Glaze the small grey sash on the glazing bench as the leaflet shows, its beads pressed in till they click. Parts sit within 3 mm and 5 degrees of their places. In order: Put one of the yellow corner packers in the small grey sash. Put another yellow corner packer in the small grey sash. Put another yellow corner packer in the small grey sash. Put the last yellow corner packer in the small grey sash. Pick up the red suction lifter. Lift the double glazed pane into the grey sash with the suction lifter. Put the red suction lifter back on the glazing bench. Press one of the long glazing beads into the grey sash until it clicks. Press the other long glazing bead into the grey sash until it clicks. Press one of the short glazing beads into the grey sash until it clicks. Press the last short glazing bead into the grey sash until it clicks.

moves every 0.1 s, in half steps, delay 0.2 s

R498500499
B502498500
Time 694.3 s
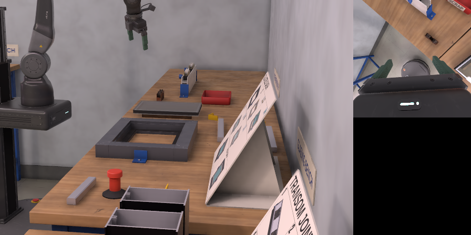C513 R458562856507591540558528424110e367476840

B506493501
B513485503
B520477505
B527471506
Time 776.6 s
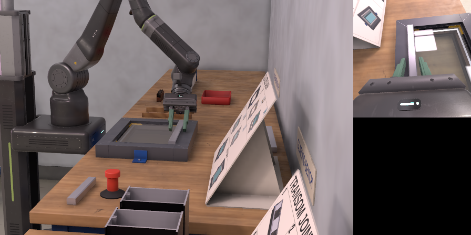C513 R502613673491571430401500512036e456494727

R525440509500500500540
R552438514500500500540
R577456520500500500540
R591476524500500500540
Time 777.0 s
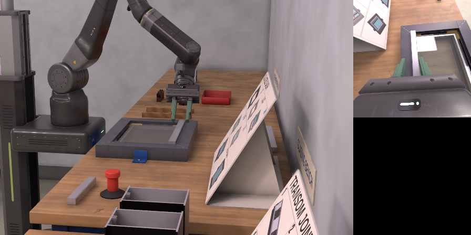C513 R506604674491571430401500512046e452491729

R600490525
R603494525
R602500526
R600504525
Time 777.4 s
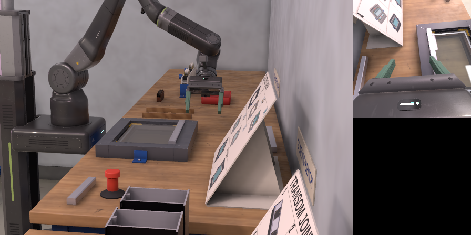C513 R526599679491571430401499512097e459495732

R600508525
R600512525
R599516527498498499500
R597520526
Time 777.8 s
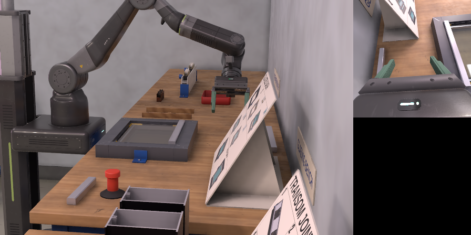C513 R548600684491571430401499513097e473506733

R589522523
R578522519501498498500
R554516513
R531508508
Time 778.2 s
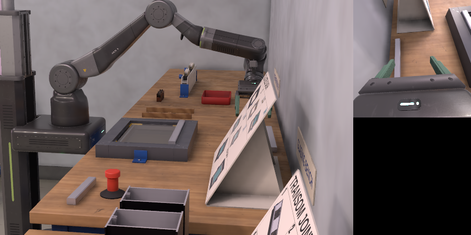C513 R569605690491571430401499512097e487522735

R511502505
R503500502
hold
hold
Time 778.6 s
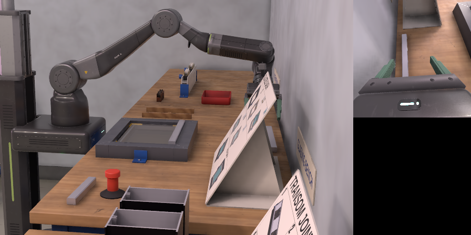C513 R575607691492571430401500511097e492530736

R496512495
R496528491
R496542488
R496544488
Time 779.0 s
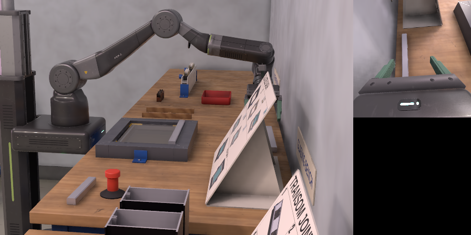C513 R575609690492571430401500511097e492530736

R495538490
R496530491
R499520494
R499512497
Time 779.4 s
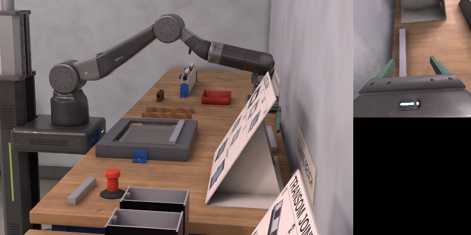C513 R574618688492571430401500511097e494534734

R498506499
R497504501
hold
hold
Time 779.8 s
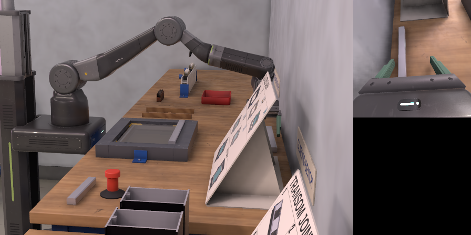C513 R575621687492571430401500511097e495536733

R498498499498500499460
R498498499498500499460
R497498501500500500460
hold
R497498501500500500460
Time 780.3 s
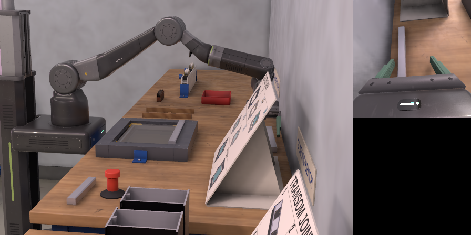C513 R575621687492570429401500511087e495536734

R499498502500500500460
R499498502500500500460
R499498502500500500460
R498498499500500500460
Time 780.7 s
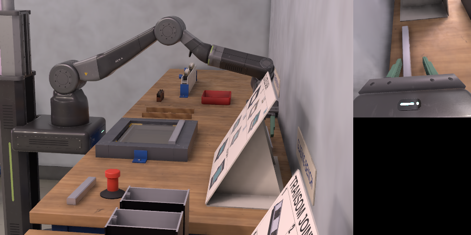C513 R574621687492571430401500511057e495536734

hold
hold
hold
hold
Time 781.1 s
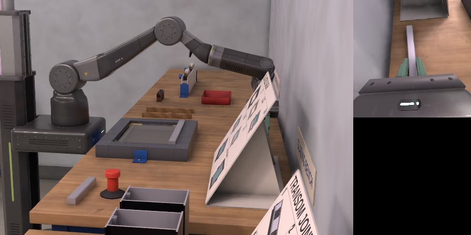C513 R575621687492571430401500511021e495536734

hold
R496474502
R489450502
R462434504
R433436505
R408448508
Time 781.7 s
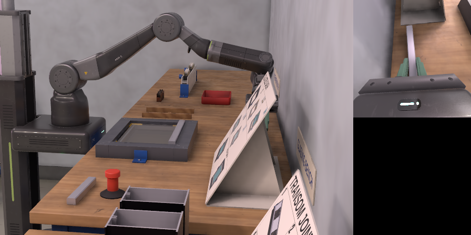C513 R573614688492571430401500511021e493533734

R395466509
R389476508
R387478507
R388480505
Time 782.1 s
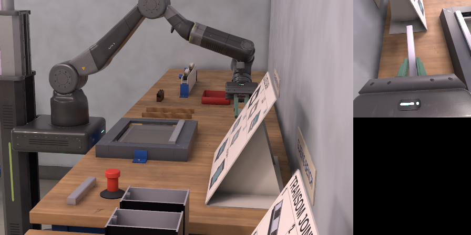C513 R553605689493571430401501511021e481514735

R389482503
R387484502
R387486499500502500500
R388488498
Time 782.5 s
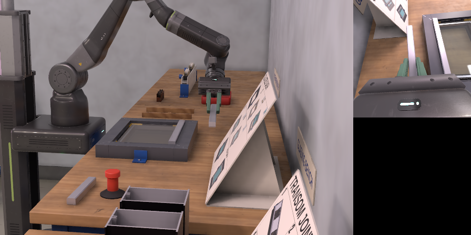C513 R529601689493571430401500511021e465498737

R387490495
R386494494
R388496490
R388500486
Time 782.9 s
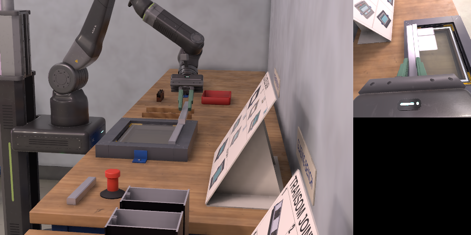C513 R505599688493571430401501511021e450488738

R389504484
R390508480
R392512476499502502500
R401518473
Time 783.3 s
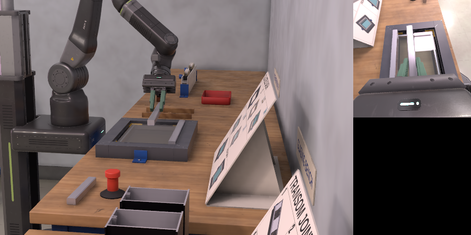C513 R479600684492571430401501511021e432480738

R415520474
R439516480
R464510486
R484504495
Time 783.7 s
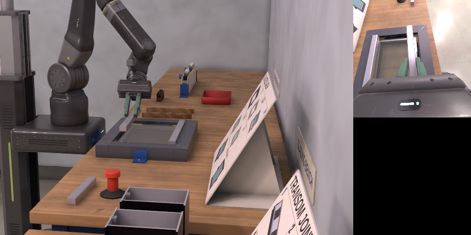C513 R462604679492570430401500512021e426479737

R494500498
hold
hold
R503512502506502499500
R507524504508504498500
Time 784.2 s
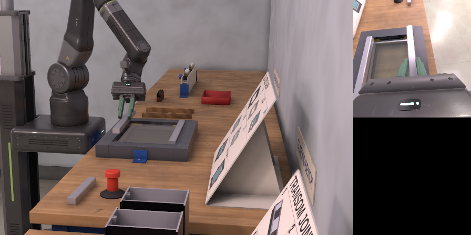C513 R459605678491570429401500512021e425479736

R505528503506502499500
R501524503503500499500
R497516498
R497510493
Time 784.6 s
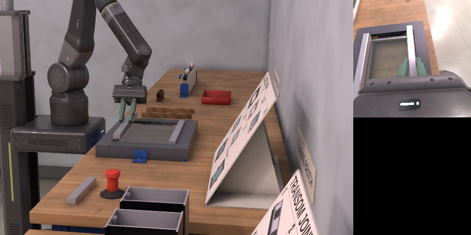C513 R460609678491573432401500514021e429480734

R496508495497500501500
R497508498494500501500
R497512501494500501500
R500514500496500500500
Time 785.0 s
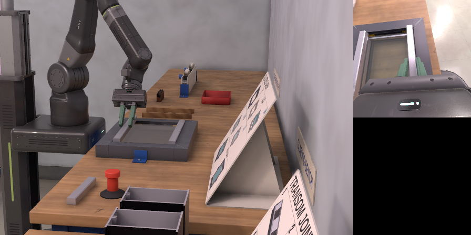C513 R459612678491573432401500514021e431481732

R500518500
R500522500
R500522500
hold
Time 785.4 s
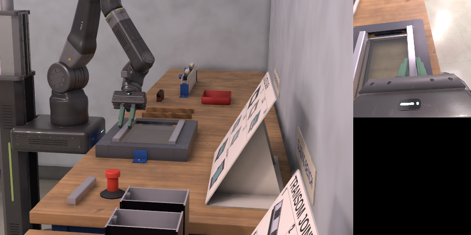C513 R459613678490570429401500514021e435483731

hold
hold
R500510500
R500504500
R500500500
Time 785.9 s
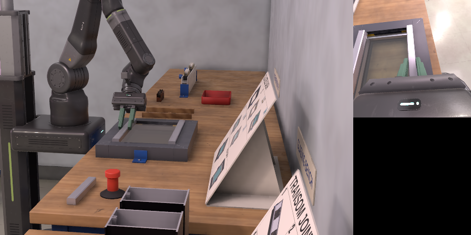C513 R459614678490570429401500514021e436483731

R500496500
hold
R500496500500500500515
hold
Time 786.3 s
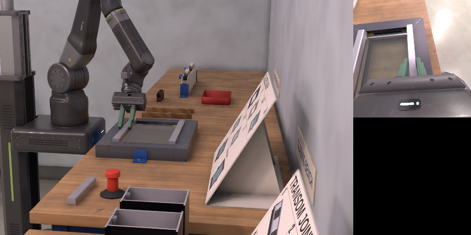C513 R459614678490571430401500514021e435483731

R500498500
hold
hold
hold
hold
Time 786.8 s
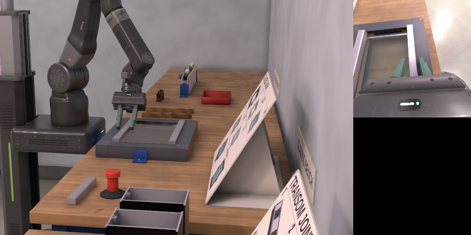C513 R459613678490571430401500514036e435483731

hold
R500478500
R499454494500500500504
R493438470
R490438441500502500500
R488452414
R486470399
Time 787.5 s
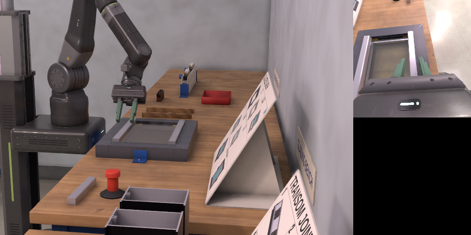C513 R459605675490571430401500513036e426479734

R483482392
R483486392498502499500
R483490392
R484492391
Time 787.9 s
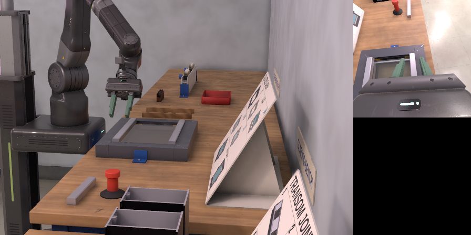C513 R456598655490571431401500514040e420479730

R483494392
R485498393497502501500
R485502393
R485506393
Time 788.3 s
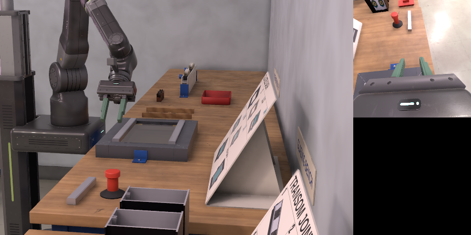C513 R452596631489571431401500515040e420482718

R483508392
R485510393
R485514396498502499500
R485516396
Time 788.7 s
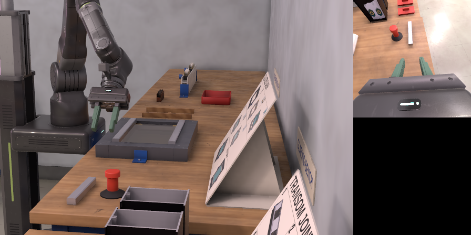C513 R449598607488571430401500516040e421488703

R484520395
R485522396
R487524404497502501500
R489522417
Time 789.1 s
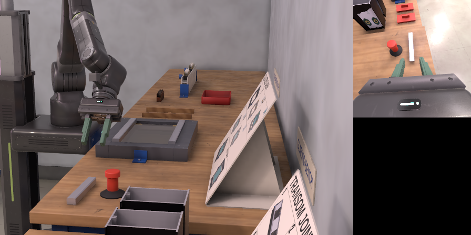C513 R446602584488570430402500518040e420498688

R492516441
R495510466
R499504487
hold
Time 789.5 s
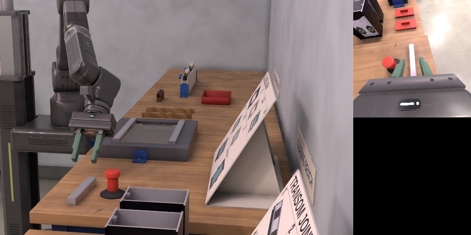C513 R443606566487570430402500519040e420509676

hold
hold
hold
R499512497
R499528494
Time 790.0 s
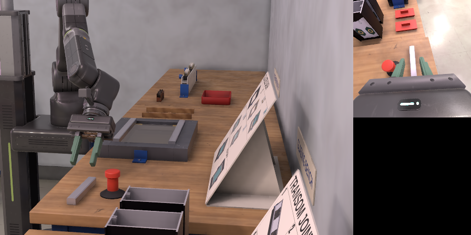C513 R443607564487570429402500518040e420510674

R498542492
R498542492
R498538492
R497528493
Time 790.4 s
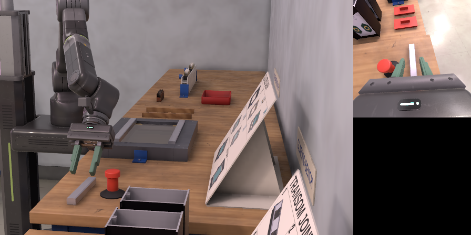C513 R443615562487570430402500518040e420515670

R498520496
R498512499500500500460
R500506500
R499502502
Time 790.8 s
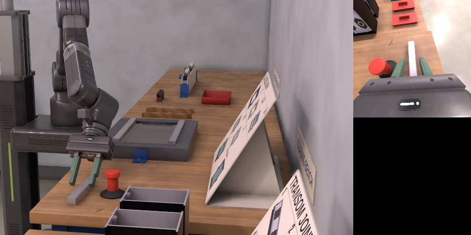C513 R443620561487570430402500518040e421518668

R499500502
hold
hold
hold
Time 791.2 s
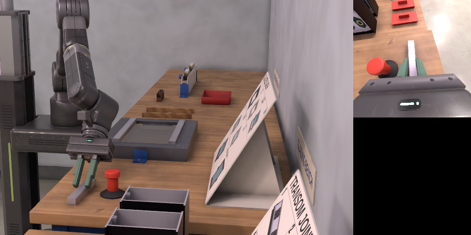C513 R443621561487570430402500518021e421519668

hold
R501480503
R501460506497498501500
R506436516494494501500
R513426532492490502500
R523430550487482501500
R529444563485476502500
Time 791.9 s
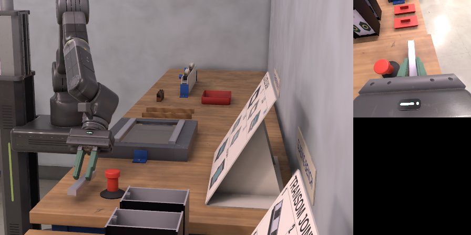C513 R444611562489568427401500515021e420511674

R531456567486472500500
R531464567487470499500
R529472566488468500500
R532476565491468499500
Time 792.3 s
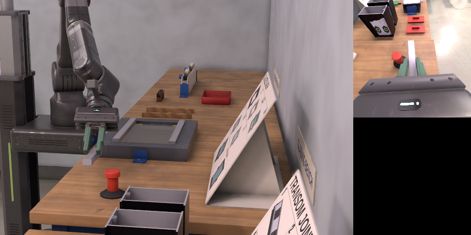C513 R450600575502560420400500497021e419499686

R532480565492468497500
R529482566494468498500
R531488567496466500500
R532492570498464499500
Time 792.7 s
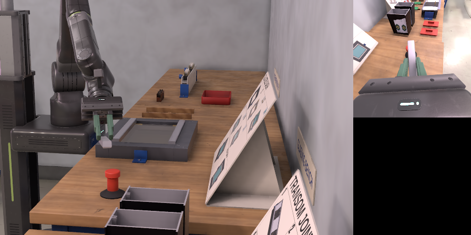C513 R456596587520554418403500477021e418494693

R532496570500464500500
R530500569502464501500
R528504568503464502500
R528504565503464502500
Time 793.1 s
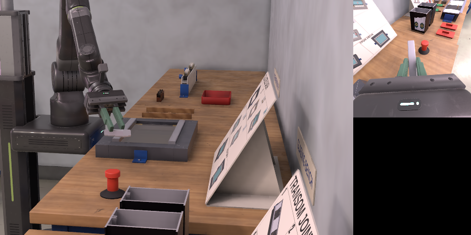C513 R462593601540553425412500453021e416489701

R528506565505464503500
R526510564505464503500
R524512560506464506500
R522512559505464508500
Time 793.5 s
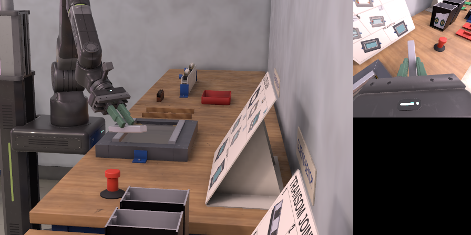C513 R468595615557555440427500431021e416486705

R520514558505464508500
R519518557505464508500
R520520555506466509500
R519518552505466510500
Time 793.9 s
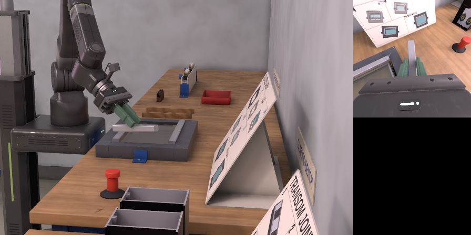C513 R473597628568560458448500414021e416486706

R516518550502466511500
R515520547502466508500
R513516539502472508500
R508512529503480507500
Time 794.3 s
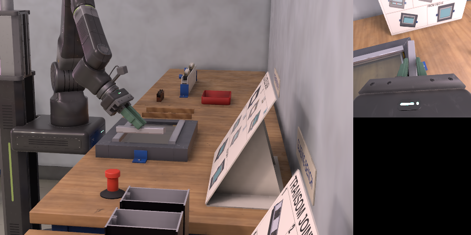C513 R477602640572567481475500403021e419487705

R502506515501488503500
hold
hold
hold
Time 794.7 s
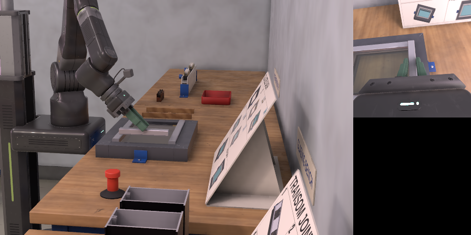C513 R478605645571570491487500401021e421488704

R501508503
R502520504500502500500
R502526504
R501526503
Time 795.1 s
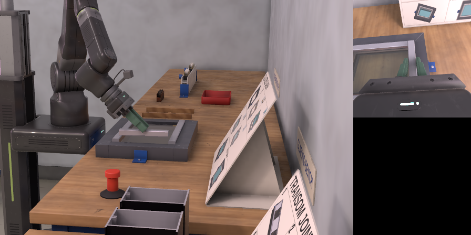C513 R478606645571570491488500401021e421488704

R497522501
R498516499
R500514500
R499514502
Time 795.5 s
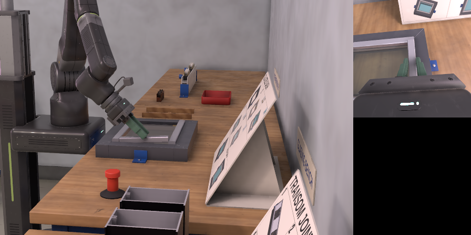C513 R478611645571569491487500401021e422491700

R499516502
R499520502
hold
hold
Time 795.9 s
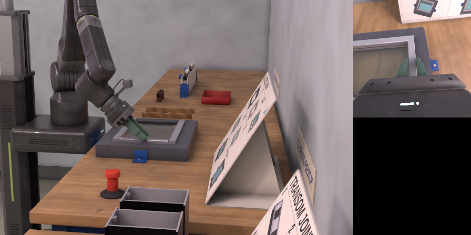C513 R478613645572568490487500401021e423492698

R500510500
R500502500
R502498501
R500494500
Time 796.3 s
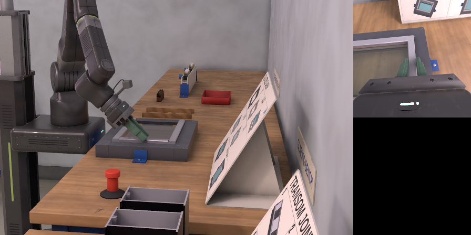C513 R478613645572569491487500401021e423492698

hold
R500494500500500500515
hold
R500496500
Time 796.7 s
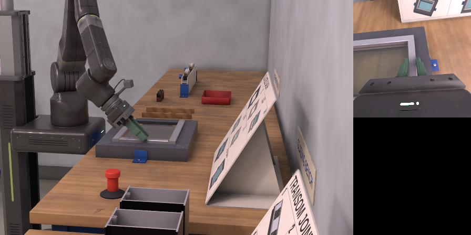C513 R478613645571570491487500401021e423492699

hold
hold
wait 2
R500478504
R499454509500500500504
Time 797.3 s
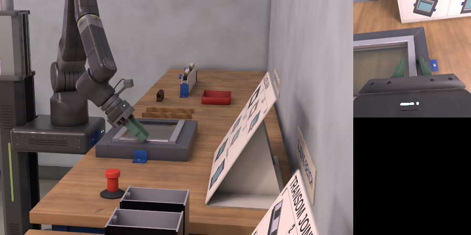C513 R479612645571570491487500401036e423491699

R502438534
R507438564498498499500
R509454591499496497500
R509474605499496497500
